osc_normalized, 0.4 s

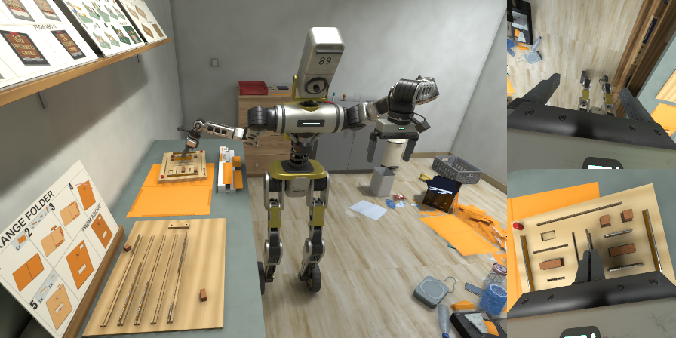R -239 -619 910, 6 -50 -87, -99 -11 0, 3. L 464 155 1226, 0 0 -100, 0 -100 0, 110. Base. Camera 1208 -337 1603, -87 7 -48, 8 100 2

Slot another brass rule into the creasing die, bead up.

[0.010, 0.016, -0.072, 0.104, -0.003, 0.000, 1.00, 0.000, 0.000, 0.000, 0.000, 0.000, 0.000, -1.00, 0.000, 0.000, 0.000]
